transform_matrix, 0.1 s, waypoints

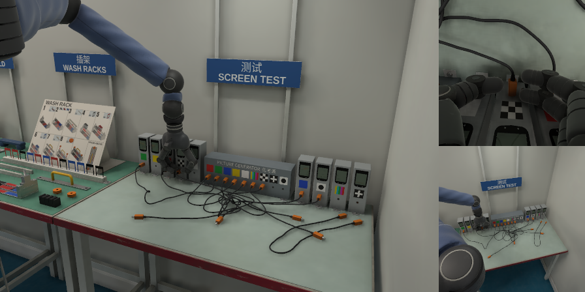R 652 -584 44, 10 -5 -99, 48 88 0, 23, tips 0 -24 159, 15 22 160, -15 22 160. Base. Camera -601 -590 543, 95 -12 -30, -12 -99 2
matrix: -0.873 0.476 0.104 0.652 0.473 0.880 -0.054 -0.584 -0.117 0.002 -0.993 0.044; gripper: 0.023; thumb: 0.000 -0.024 0.159; index: 0.015 0.022 0.160; middle: -0.015 0.022 0.160
base: 0.000 0.000 0.000

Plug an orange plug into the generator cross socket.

matrix: -0.873 0.476 0.103 0.644 0.473 0.880 -0.054 -0.589 -0.116 0.002 -0.993 0.053; thumb: 0.000 -0.023 0.159
base: 0.000 0.000 0.001
